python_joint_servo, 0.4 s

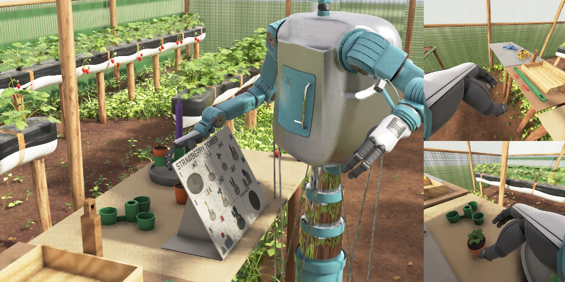R joints -15 41 -11 109 27 -28 63, 405 -267 856, 26 59 -77, 92 -39 1, 71, tips 15 4 125, 21 90 125, 4 90 125. L joints -49 35 74 130 75 -61 48, 280 522 1111, 49 -41 -76, -65 -76 0, 53, tips 15 -13 124, 21 -81 125, 4 -81 125. Torso joints 395. Base. Camera 967 1468 1520, -34 -89 -30, -93 36 0
right.servo_j([-0.258, 0.714, -0.197, 1.908, 0.468, -0.485, 1.093])
right.gripper.move(0.071)
right.move_thumb(0.015, 0.004, 0.125)
right.move_index(0.021, 0.090, 0.125)
right.move_middle(0.004, 0.090, 0.125)
left.servo_j([-0.857, 0.611, 1.284, 2.261, 1.315, -1.067, 0.841])
left.gripper.move(0.053)
left.move_thumb(0.015, -0.013, 0.124)
left.move_index(0.021, -0.081, 0.125)
left.move_middle(0.004, -0.081, 0.125)
torso.move(0.395)
base.move(0.000, 0.000, 0.000)

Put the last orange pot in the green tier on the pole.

right.servo_j([-0.226, 0.659, -0.229, 1.858, 0.433, -0.475, 1.076])
right.move_thumb(0.015, 0.003, 0.125)
left.servo_j([-0.856, 0.611, 1.283, 2.260, 1.314, -1.067, 0.841])
